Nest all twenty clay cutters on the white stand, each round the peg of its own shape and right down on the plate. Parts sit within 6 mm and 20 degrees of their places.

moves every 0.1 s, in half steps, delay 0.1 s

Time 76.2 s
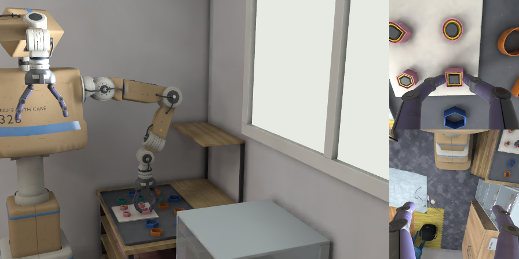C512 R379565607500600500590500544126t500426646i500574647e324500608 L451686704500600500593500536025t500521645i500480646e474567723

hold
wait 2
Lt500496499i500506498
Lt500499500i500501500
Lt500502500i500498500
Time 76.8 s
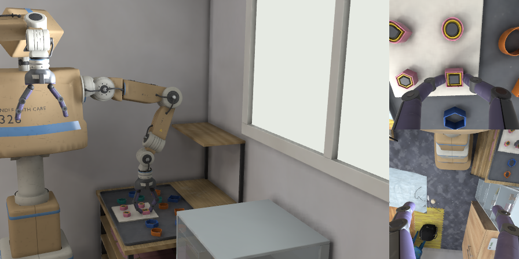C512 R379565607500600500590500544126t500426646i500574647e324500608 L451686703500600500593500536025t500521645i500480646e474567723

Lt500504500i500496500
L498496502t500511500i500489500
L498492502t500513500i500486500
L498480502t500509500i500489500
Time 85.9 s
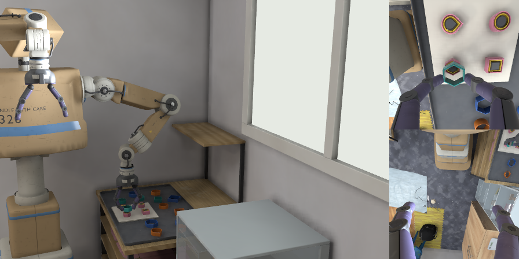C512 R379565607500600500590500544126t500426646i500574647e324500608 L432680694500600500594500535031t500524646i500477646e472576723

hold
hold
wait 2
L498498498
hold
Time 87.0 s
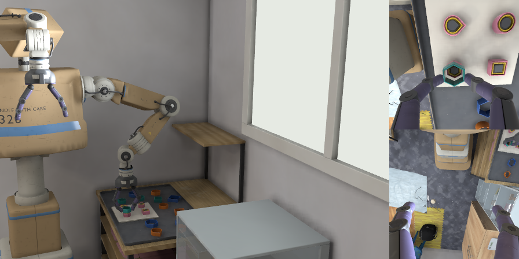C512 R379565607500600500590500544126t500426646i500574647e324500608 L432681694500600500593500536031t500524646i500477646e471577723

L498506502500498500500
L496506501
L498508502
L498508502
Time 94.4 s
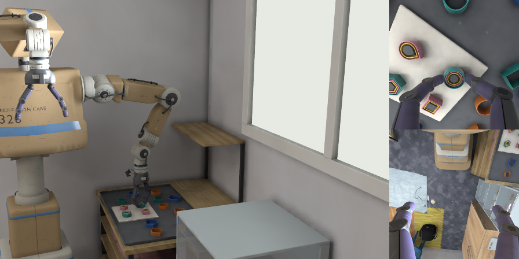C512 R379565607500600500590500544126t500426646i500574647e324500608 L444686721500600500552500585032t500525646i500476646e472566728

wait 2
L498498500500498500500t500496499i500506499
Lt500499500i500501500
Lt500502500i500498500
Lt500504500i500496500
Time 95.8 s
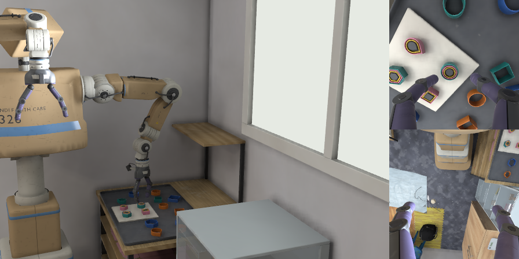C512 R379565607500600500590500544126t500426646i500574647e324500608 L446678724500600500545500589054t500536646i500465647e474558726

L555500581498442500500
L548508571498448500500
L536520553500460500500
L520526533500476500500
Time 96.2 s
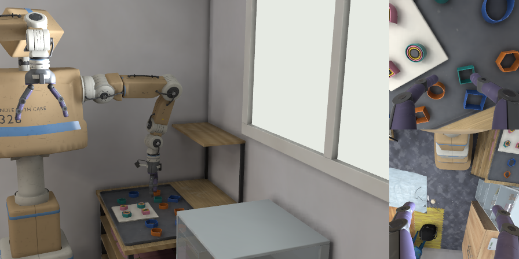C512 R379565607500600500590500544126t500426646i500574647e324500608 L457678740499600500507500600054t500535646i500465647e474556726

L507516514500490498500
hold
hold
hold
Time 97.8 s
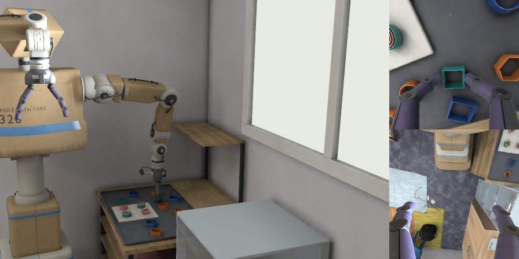C512 R379565607500600500590500544126t500426646i500574647e324500608 L461687744500600500496500600033t500524646i500475647e471565729

L493450486500496500500
L489448467500492500500t500491497
L481458435500484500500i500513496
L475474405500478500500
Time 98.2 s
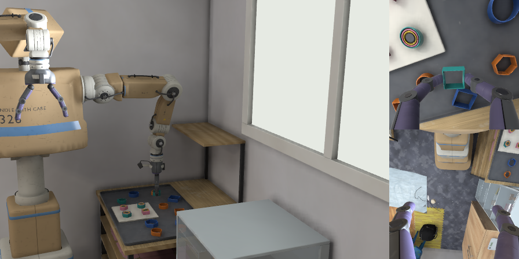C512 R379565607500600500590500544126t500426646i500574647e324500608 L459678739500600501491499600031t500524646i500476646e474556726

L472488392500476500500
L471498394500476500500
L473506402500478500500
L475512413500480502500
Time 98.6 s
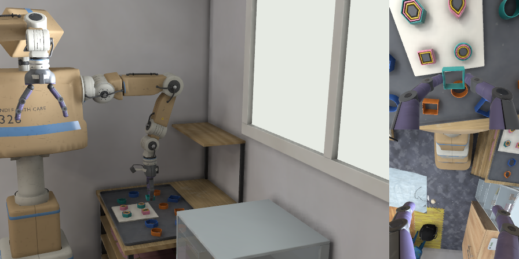C512 R379565607500600500590500544126t500426646i500574647e324500608 L454676716500600501473500596031t500524646i500476646e475553723

L481518437500486502500
L488520459500492500500
L494512482
L497504495500498500500
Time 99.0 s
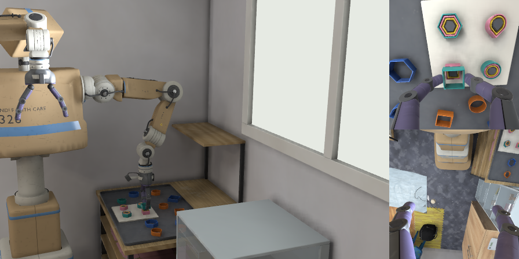C512 R379565607500600500590500544126t500426646i500574647e324500608 L451680704500600500465500594031t500524646i500476646e474561724

hold
hold
hold
L498500502
L497504504498500500500
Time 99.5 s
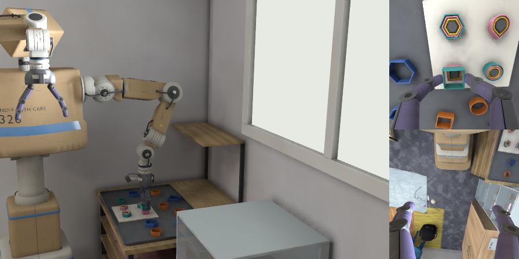C512 R379565607500600500590500544126t500426646i500574647e324500608 L451681703500600500464500593031t500524646i500476646e474562724

L497506504
L498506502
L498508502
L498508502
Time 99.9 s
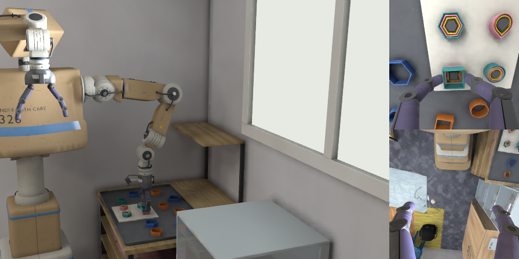C512 R379565607500600500590500544126t500426646i500574647e324500608 L451683704500600500464500593031t500524646i500476646e474564724

L498508502
L498508502
L498506500
L498506500
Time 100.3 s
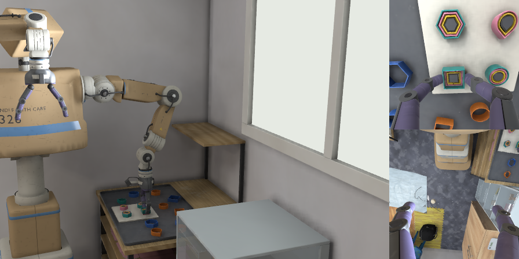C512 R379565607500600500590500544126t500426646i500574647e324500608 L451685704500600500464500593031t500524646i500476646e473566725

hold
hold
L498498502
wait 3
Lt500496499i500507498
Lt500501500i500501500
Lt500502500i500498500
Lt500504500i500496500
L498496500t500510500i500489500
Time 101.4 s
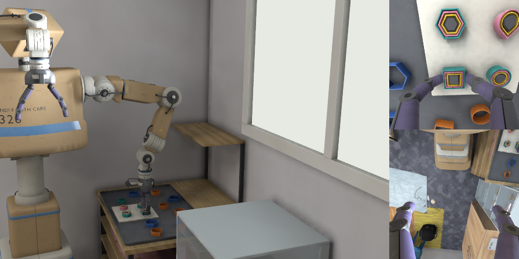C512 R379565607500600500590500544126t500426646i500574647e324500608 L451686704500600500464500593034t500525646i500475647e473567725

L498492500t500510500
L498478502t500507500i500493500
L495464503t500502500
L488460510
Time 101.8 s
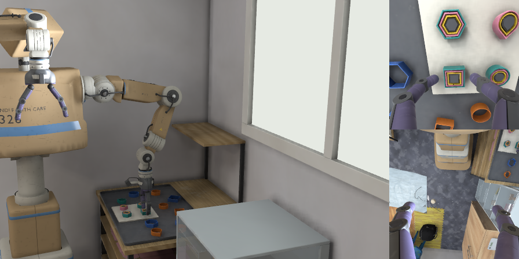C512 R379565607500600500590500544126t500426646i500574647e324500608 L451684704500600500464500593053t500535646i500466647e474565725

L477462522500502500500
L458470544
L444480564500504500500
L436488570500504500500
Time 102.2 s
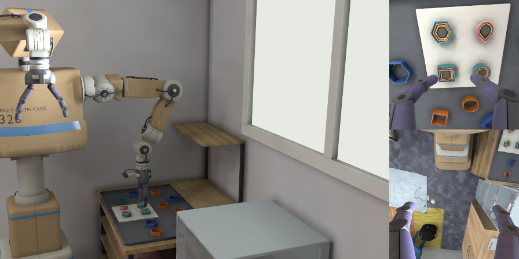C512 R379565607500600500590500544126t500426646i500574647e324500608 L446677709500600500465500594054t500535646i500465647e474559724

L436492570498504500500
L436498572
L438506571500504498500
L441514567500504498500
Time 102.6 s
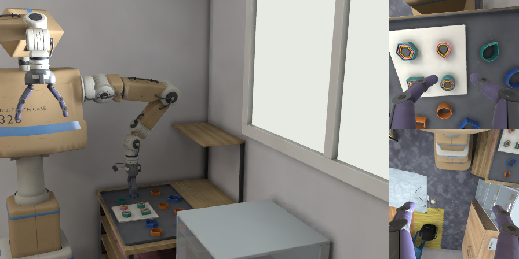C512 R379565607500600500590500544126t500426646i500574647e324500608 L432676724499600500468500595054t500535646i500465647e472564729

L447518558e467552532
L460524543
L474526525500502500500
L485516511
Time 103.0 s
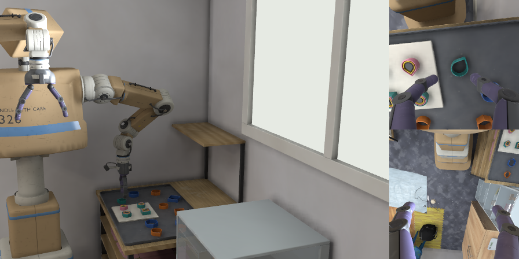C512 R379565607500600500590500544126t500426646i500574647e324500608 L422680737500600500469500595054t500535646i500465647e465574736

hold
L498498500
hold
L498500502500500498500t500495500i500505500
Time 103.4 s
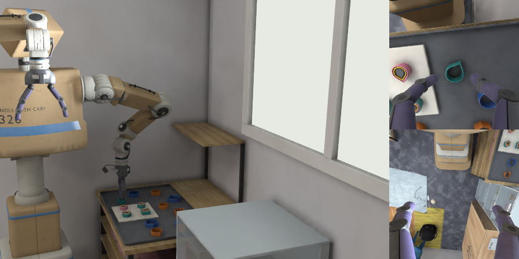C512 R379565607500600500590500544126t500426646i500574647e324500609 L420682738499600500470500595054t500535646i500465647e463577737

L498512502
L499524504500498498500t500495500i500505500
L500524502t500495500i500505500
L498516502t500495500i500505500
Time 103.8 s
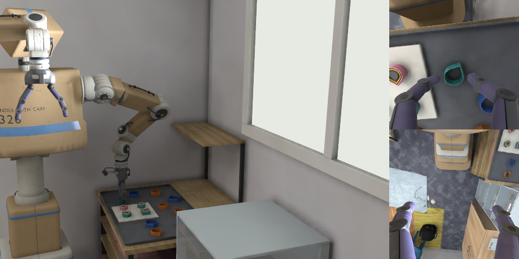C512 R379565607500600500590500544126t500426646i500574647e324500609 L420686738500600500469500595044t500530646i500469647e462579737

Lt500495500i500505500
L498500500t500495500i500505500
Lt500495500i500505500
Lt500499500i500501500
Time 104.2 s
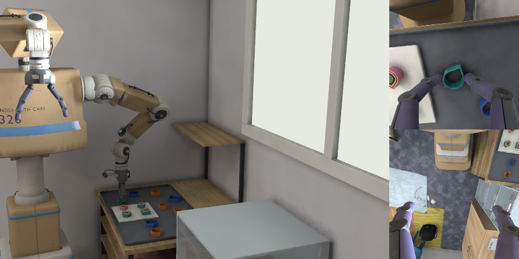C512 R379565607500600500590500544126t500426646i500574647e324500609 L420688738500600501469500595034t500524646i500474647e461580737

Lt500497499i500506498
L498494500t500493498i500511497
L498480500t500491497i500513496
L498464502500502500500
L498458500498510500500t500491497i500513496
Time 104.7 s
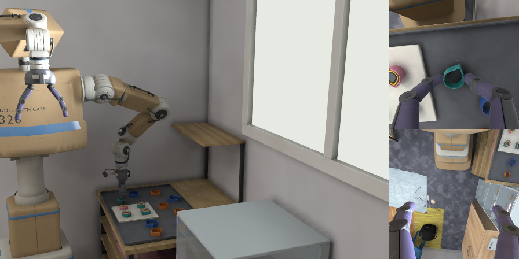C512 R379565607500600500590500544126t500426646i500574647e324500609 L420686738500600501469500595032t500524646i500476646e462579737

L499464494498522500500
L499476485500544500500
L502484480500564498500
L503490478498572498500
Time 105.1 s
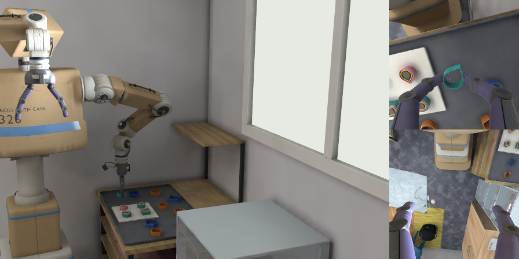C512 R379565607500600500590500544126t500426646i500574647e324500609 L421679737500600500487500599031t500523646i500476646e464575736

L501492478498572500500
L501494476500572500500
L503494476500572500500
L503494478500574500500
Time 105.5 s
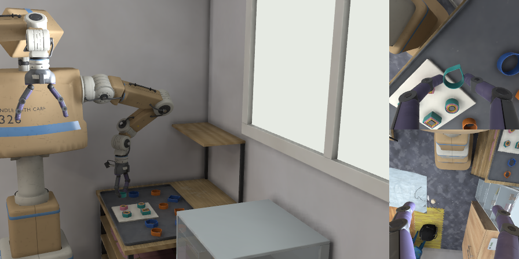C512 R379565607500600500590500544126t500426646i500574647e324500609 L422678731501600500540500592031t500523646i500476646e465574735

L501494476500572500500
L501496478500572500500
L503498476500574500500
L503498478500572500500
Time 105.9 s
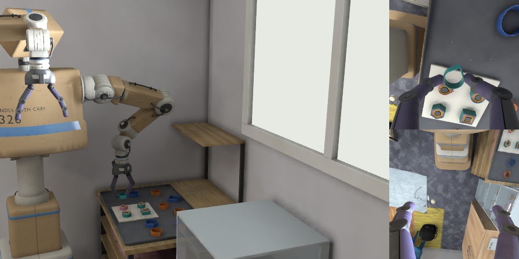C512 R379565607500600500590500544126t500426646i500574647e324500609 L423677726500600500582500557031t500523646i500476646e467573733

L501500478498572500500
L501500478498572500500
L501502476500572500500
L503502476500572498500
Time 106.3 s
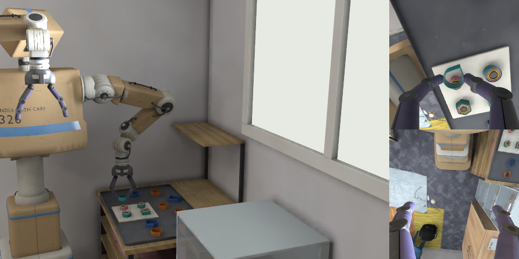C512 R379565607500600500590500544126t500426646i500574647e324500609 L424678721500600499600500505031t500523646i500476646e468573732

L503504478500572498500
L500504480500568500500
L500504482500560500500
L501504488500542500500
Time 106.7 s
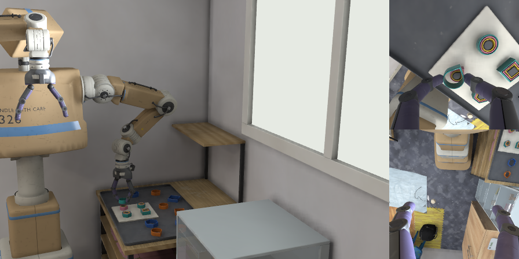C512 R379565607500600500590500544126t500426646i500574647e324500609 L425679716500600499588500453031t500523646i500476646e469573730

L500506492500526500500
L498502498500512500500
hold
hold
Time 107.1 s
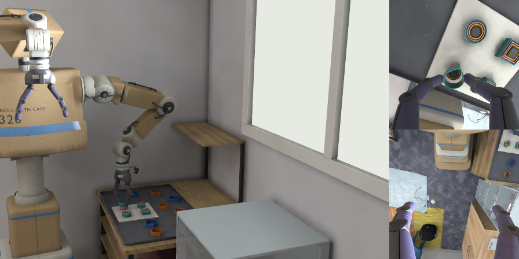C512 R379565607500600500590500544126t500426646i500574647e324500609 L425681714500600500576500434031t500523646i500476646e469574730

L496498499500500500500
hold
hold
hold
L497500504500502498500
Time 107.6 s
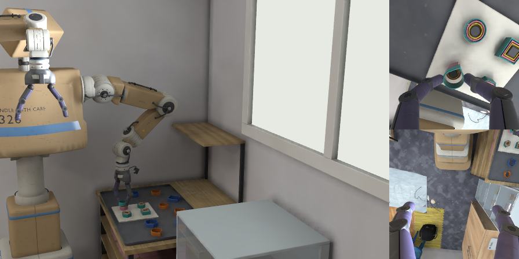C512 R379565607500600500590500544126t500426646i500574647e324500609 L425681714499600500575500434031t500523646i500476646e469574730

L499504504500506498500
L499506504
L498508502
L498508500
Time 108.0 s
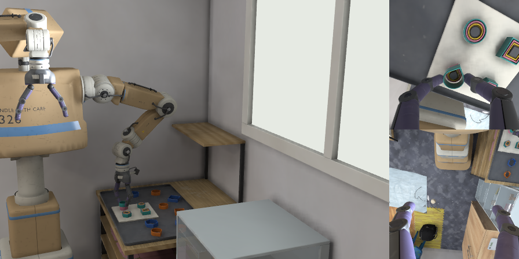C512 R379565607500600500590500544126t500426646i500574647e324500609 L425682714500600500574500432031t500523646i500476646e468575730

L498508500
L496506501
L498508502
L498508502
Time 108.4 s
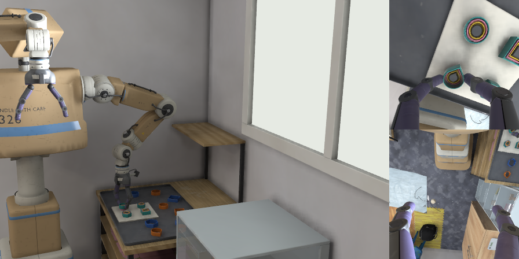C512 R379565607500600500590500544126t500426646i500574647e324500609 L425684714500600500574500432031t500523646i500476646e468577730

L498506502
L498502502
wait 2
Lt500496499i500507498
L498498502500498500500t500501500i500501500
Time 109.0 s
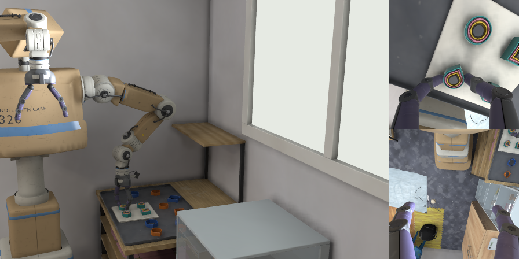C512 R379565607500600500590500544126t500426646i500574647e324500609 L425686714500600500574500432031t500523646i500476646e467578730

Lt500502500i500498500
Lt500504500i500496500
L498496500t500511500i500489500
L498492500t500513500i500487500
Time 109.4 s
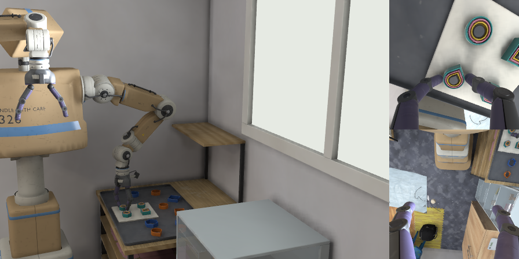C512 R379565607500600500590500544126t500426646i500574647e324500609 L425686714500600500574500433038t500527646i500473646e467578730

L498480500i500490500
L500468502i500495500
L510462500500496500500
L529464498500488500500
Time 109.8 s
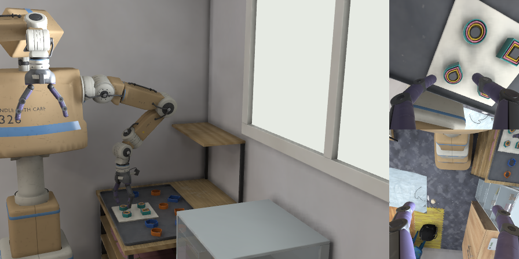C512 R379565607500600500590500544126t500426646i500574647e324500609 L426681714500600500575500433060t500539646i500462647e468575730

L560472494500476500500
L588480492500464500500
L599484494500460500500
L601488495500458500500
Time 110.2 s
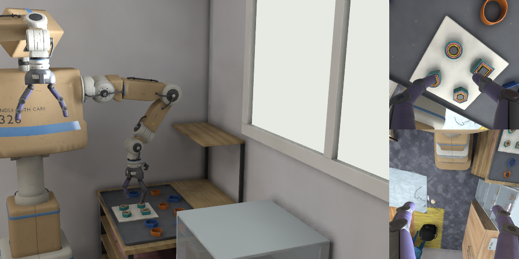C512 R379565607500600500590500544126t500426646i500574647e324500609 L441676712500600500586500450061t500539646i500462647e473562726

L604492493502458500500
L602498491502458500500
L602502491500458500500
L602508493500458500500
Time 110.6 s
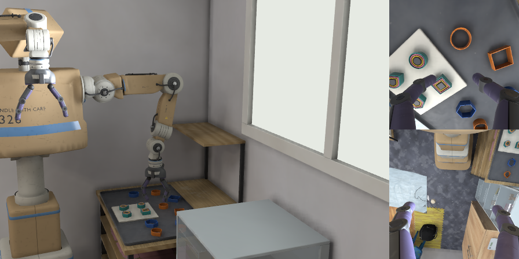C512 R379565607500600500590500544126t500426646i500574647e324500608 L464676711500600500598500479061t500539646i500462647e475552723

L591512493500462500500
L581516493500468498500
L558520496500476498500
L535522497500484498500
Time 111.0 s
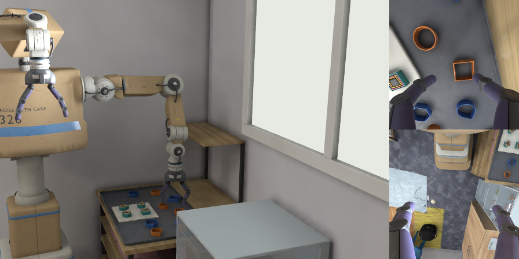C512 R379565607500600500590500544126t500426646i500574647e324500608 L484680709500600500600500506061t500539646i500462647e475554723

L515512499
L502502500
hold
hold
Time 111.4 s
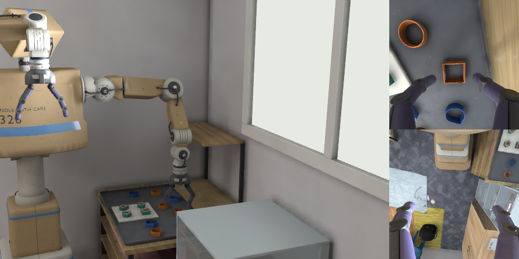C512 R379565607500600500590500544126t500426646i500574647e324500608 L487683709500600500599500511061t500539646i500462647e475559723

L496510501t500495500i500505500
L496522501
L498522502t500495500i500505500
L498516502t500495500i500505500
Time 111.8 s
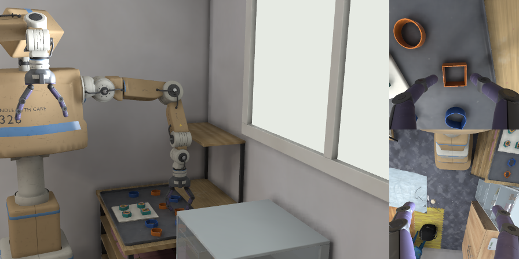C512 R379565607500600500590500544126t500426646i500574647e324500608 L487686709500600500599500511053t500535646i500465647e475562723

Lt500495500i500505500
Lt500495500i500505500
Lt500495500i500505500
Lt500495500i500505500
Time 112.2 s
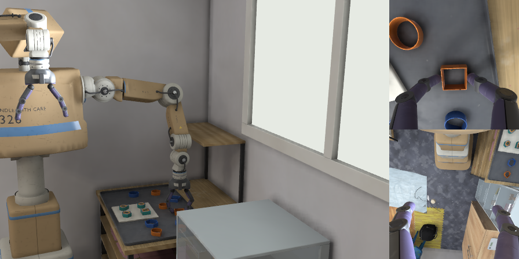C512 R379565607500600500590500544126t500426646i500574647e324500608 L487688709500600500599500511042t500529646i500471647e474564723

Lt500498500i500501500
L498494502t500498499i500505499
L498480502t500494498i500510497
L496462501t500492498i500515496
L484450499500498500500i500513496
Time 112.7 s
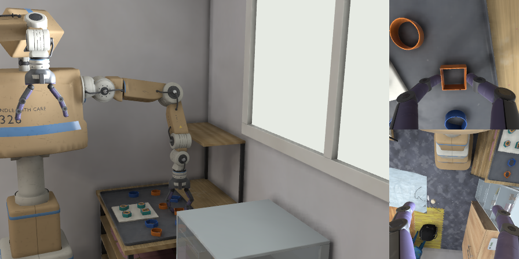C512 R379565607500600500590500544126t500426646i500574647e324500608 L487686709500600500599500511039t500528646i500472647e475563723

L466448495500494500500t500491498i500513497
L439462491500488500500
L414478490500482502500
L402488490500480502500
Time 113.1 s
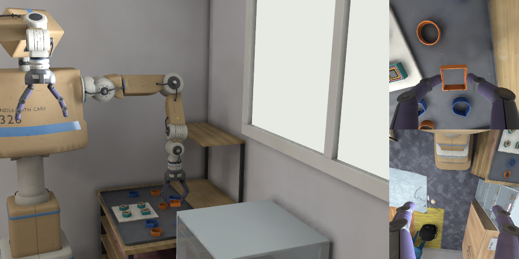C512 R379565607500600500590500544126t500426646i500574647e324500608 L480677708501600500599499515038t500527646i500473646e475553723

L400496487498480500500
L409504487498482500500
L417512489500484502500
L440518492500488502500
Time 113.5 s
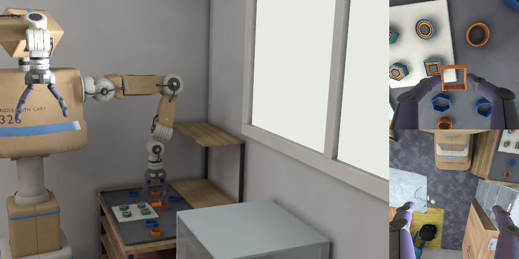C512 R379565607500600500590500544126t500426646i500574647e324500608 L459677705501600500595499530038t500527646i500473646e475555723

L462520496
L482512500500498500500
L494502501
hold
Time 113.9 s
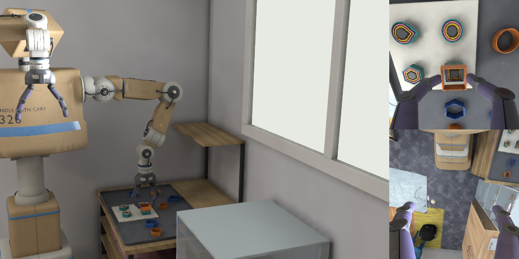C512 R379565607500600500590500544126t500426646i500574647e324500609 L450681704500600500593500535038t500527646i500473646e474562724

hold
hold
L500498500
L500502500
L500506500
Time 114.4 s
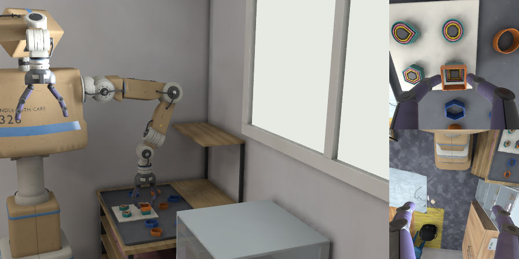C512 R379565607500600500590500544126t500426646i500574647e324500608 L450681704500600500593500535038t500527646i500473646e474562724

L498506502
L498508502
L498508502
L498508500
